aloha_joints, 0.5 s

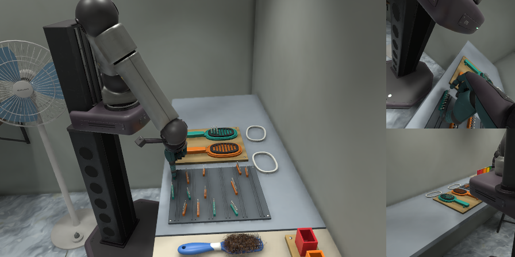R joints 63 47 29 117 -3 53 -146, 287 -125 37, 0 0 -100, -38 93 0, 39, tips 15 9 124, 15 82 125, 7 44 74, -10 41 66, -21 39 60. Torso joints 687. Base. Camera 604 -876 647, -26 83 -49, 96 27 -6
[1.097, 0.824, 0.498, 2.035, -0.047, 0.925, -2.555, 0.40, 0.015, 0.009, 0.124, 0.015, 0.082, 0.125, 0.007, 0.044, 0.074, -0.010, 0.041, 0.066, -0.021, 0.039, 0.060, 0.687, 0.000, 0.000, 0.000]

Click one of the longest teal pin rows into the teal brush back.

[1.090, 0.855, 0.485, 2.029, -0.060, 0.900, -2.556, 0.35, 0.015, 0.015, 0.124, 0.015, 0.077, 0.125, 0.007, 0.044, 0.074, -0.010, 0.041, 0.065, -0.021, 0.039, 0.060, 0.687, 0.000, 0.000, 0.000]
